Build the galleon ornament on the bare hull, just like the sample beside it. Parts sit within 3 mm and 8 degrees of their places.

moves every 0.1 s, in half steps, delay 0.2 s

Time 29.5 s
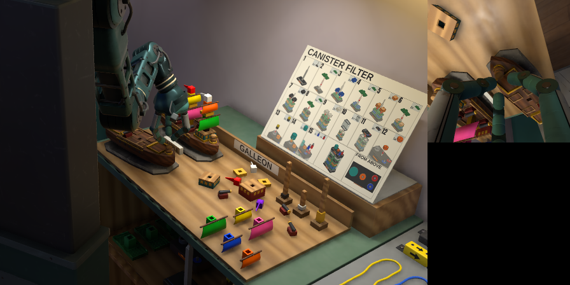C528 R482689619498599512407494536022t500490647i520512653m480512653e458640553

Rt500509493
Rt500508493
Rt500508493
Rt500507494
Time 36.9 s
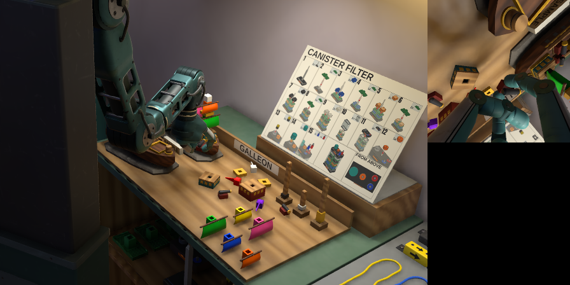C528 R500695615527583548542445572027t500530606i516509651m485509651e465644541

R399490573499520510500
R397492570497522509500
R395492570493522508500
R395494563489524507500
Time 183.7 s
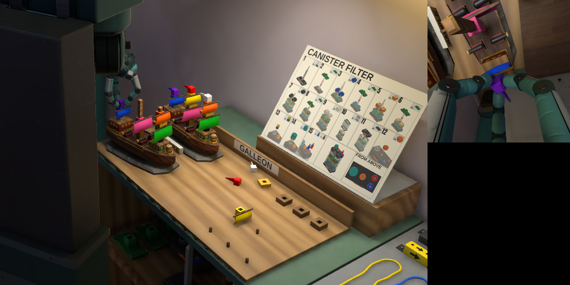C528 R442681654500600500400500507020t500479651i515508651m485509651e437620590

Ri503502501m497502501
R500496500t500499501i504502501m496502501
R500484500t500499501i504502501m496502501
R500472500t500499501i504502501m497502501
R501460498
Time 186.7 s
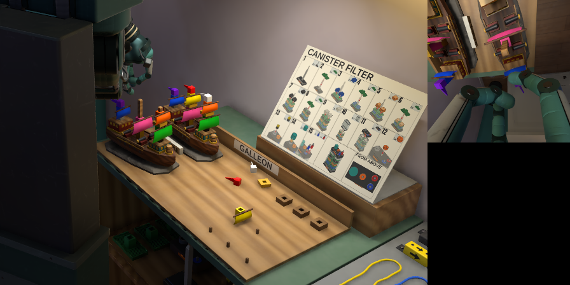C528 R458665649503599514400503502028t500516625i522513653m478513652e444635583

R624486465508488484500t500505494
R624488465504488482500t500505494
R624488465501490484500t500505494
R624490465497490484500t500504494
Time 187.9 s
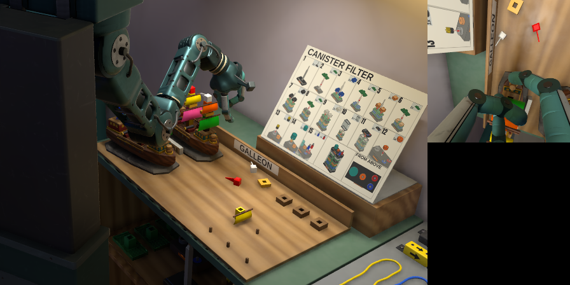C528 R528676629523596516406527478036t500528609i522513653m478513652e473653563

R572598481485494506500t500501499
R551584486488496504500t500501500
R523566495t500500501
R502540501
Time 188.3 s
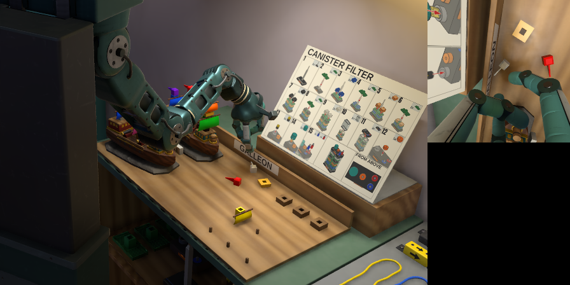C528 R543696625520598508407522472037t500529606i522513653m478513652e480653559

R497514501500500500500
Rt500500499
hold
R500502500
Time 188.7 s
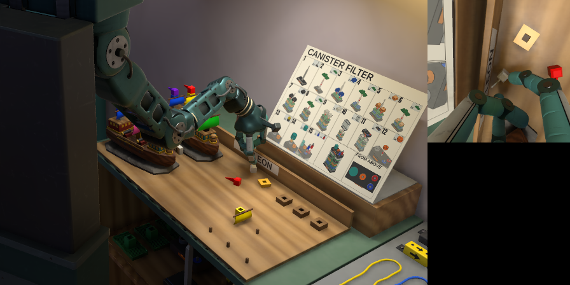C528 R544703625520598506407521471037t500529607i522513653m478513652e482652560

R500516500t500500501
R500536500
R500548500
R500546500
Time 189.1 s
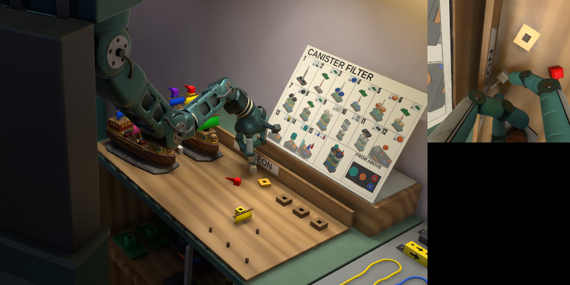C528 R544707625520598506407521471037t500529606i522513653m478513652e482652560

R500530500t500500499
R500512500
R500502500
Ri500500499
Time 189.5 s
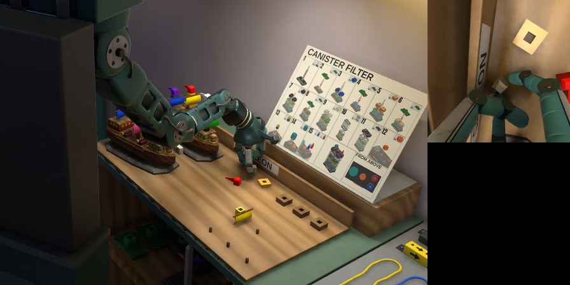C528 R545713625520598506407521471037t500529606i522513653m478513652e482652560

Rt500500501i502501500m503499501
Ri502501500m504498499
Ri497499501m503499501
Rt500500499i497498499m503499500
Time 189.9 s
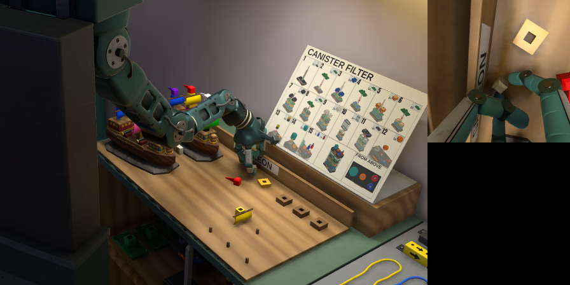C528 R545713625520598506407521471036t500529607i523513652m480512653e482652560

Ri499499500m506497498
Ri497499500
Rt500500501i494497498m503499501
Rt500500501i497499500m506497497
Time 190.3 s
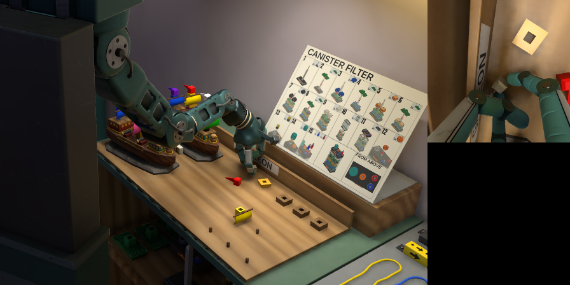C528 R544713624520598506407521471031t500530606i520512652m484509652e482652560

Ri495497498m506497497
Ri494497497m506497497
Rt500500499i494497497m506497497
hold
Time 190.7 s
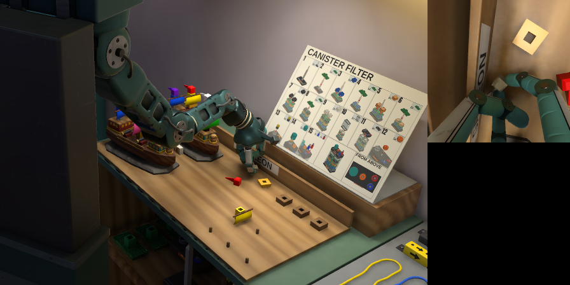C528 R544713625520598506407521471026t500529607i518510652m488507650e482652560

hold
R500478500t500500501
R496454501500498500500
R472432501500490500500
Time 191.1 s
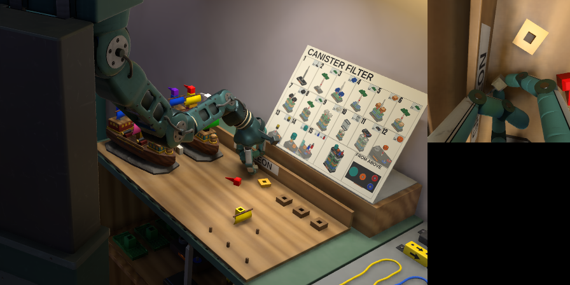C528 R544713624520598506407521471025t500530606i517510651m488507650e482652560

R444422502500482500500
R422420500499478502500
R411420501499474502500
R406422501497472501500
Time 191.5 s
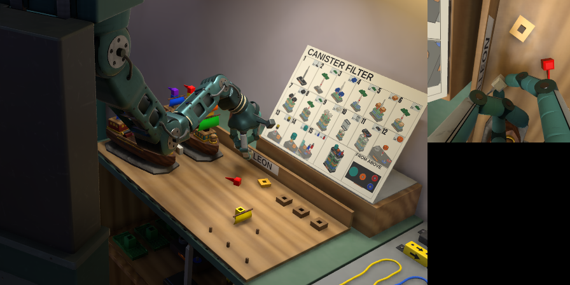C528 R535697625519598509410521462025t500530607i517510651m488507650e477657556

R406422501497472501500
R408422504499472502500
R406424503499472502500
R402430502499470502500
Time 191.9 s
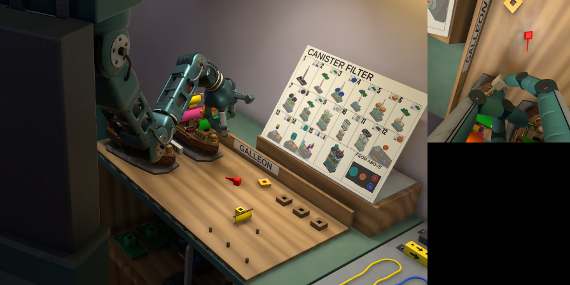C528 R518683625517598511418521447026t500530607i517510651m488507650e471659555

R398436502499468502500
R396440502497468501500
R395440504498468499500
R395448504500470500500
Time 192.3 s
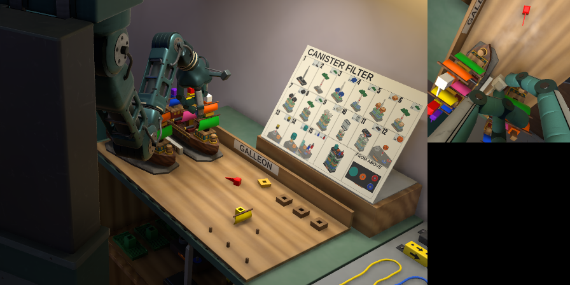C528 R498669625514598515431521431025t500530607i517510651m488507650e465660556

R402460502502472501500
R428490500500478500500
R458516500500486500500
R485520501
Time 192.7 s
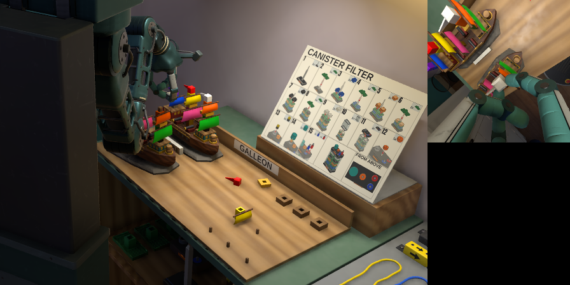C528 R478659626512598518447522418026t500530607i517510651m488507650e458658560

hold
R502500501499500502500
R500500500
hold
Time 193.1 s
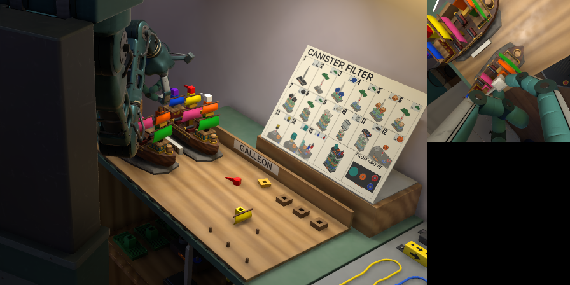C528 R474662626511598518450521416025t500530607i517510651m488507650e456660558

R498502499
R494512500496494494500
R489522502491486489500
R491526501493488489500
R496522501
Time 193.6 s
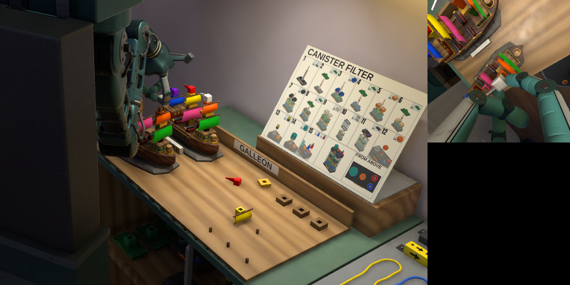C528 R474663626512598517452521415025t500530607i517510651m488507650e455660558

R500522500
R500520500
R500514500
hold
